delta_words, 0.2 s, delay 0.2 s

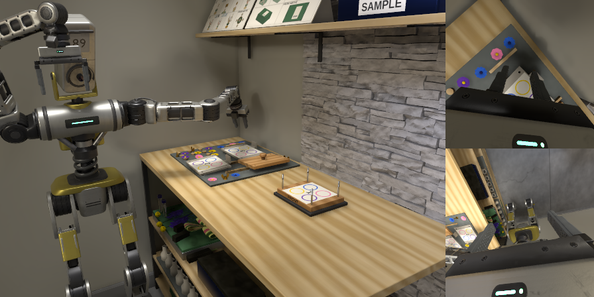R -473 120 1056, 0 100 0, -89 0 -46, 110. L 81 434 1818, 21 90 38, 89 -2 -45, 46. Base. Camera 571, -1 29 96, 100 4 0

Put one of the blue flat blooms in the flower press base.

R right 0 L left 2 down 66 away 74 tipaway 4 ccw 9
